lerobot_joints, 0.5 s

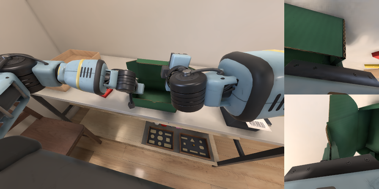R joints 142 21 -105 121 25 -85 17, 580 -19 226, 96 13 -26, -27 0 -96, 2. L joints 124 35 -101 112 50 -75 86, 585 137 31, 57 2 -82, -2 100 1, 9. Torso joints 311. Base. Camera 219 18 429, 65 15 -74, 22 -98 0
{"right_j1.pos": 142.1, "right_j2.pos": 20.9, "right_j3.pos": -105.4, "right_j4.pos": 121.3, "right_j5.pos": 25.5, "right_j6.pos": -84.7, "right_j7.pos": 17.0, "right_grip.pos": 2, "left_j1.pos": 123.5, "left_j2.pos": 35.4, "left_j3.pos": -101.4, "left_j4.pos": 111.6, "left_j5.pos": 50.4, "left_j6.pos": -74.6, "left_j7.pos": 85.9, "left_grip.pos": 8, "t1.pos": 310.6, "forward.pos": 0.0, "left.pos": 0.0, "turn_left.pos": 0.0}

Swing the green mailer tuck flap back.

{"right_j1.pos": 144.8, "right_j2.pos": 23.3, "right_j3.pos": -99.5, "right_j4.pos": 127.6, "right_j5.pos": 36.9, "right_j6.pos": -87.9, "right_j7.pos": 15.0, "right_grip.pos": 22, "left_j1.pos": 123.3, "left_j2.pos": 35.3, "left_j3.pos": -101.7, "left_j4.pos": 111.1, "left_j5.pos": 50.9, "left_j6.pos": -74.5, "left_j7.pos": 85.4, "left_grip.pos": 0, "t1.pos": 310.6, "forward.pos": 0.1, "left.pos": 0.0, "turn_left.pos": 0.0}
